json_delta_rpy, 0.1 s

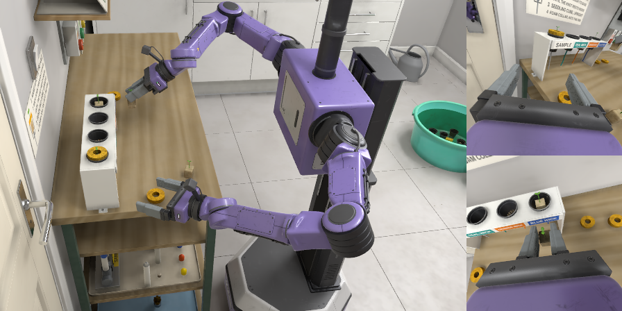R 603 -191 177, 81 0 -59, 1 -100 0, 25. L 555 202 108, 84 -53 -11, -53 -85 0, 94. Base. Camera 556 1084 961, -18 -76 -63, -98 17 8

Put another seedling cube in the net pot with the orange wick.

{"right": {"position": {"x": 1.5, "y": 18.7, "z": 5.5}, "rotation": {"roll": 0.0, "pitch": 0.0, "yaw": 0.2}, "grip": 0.26}}
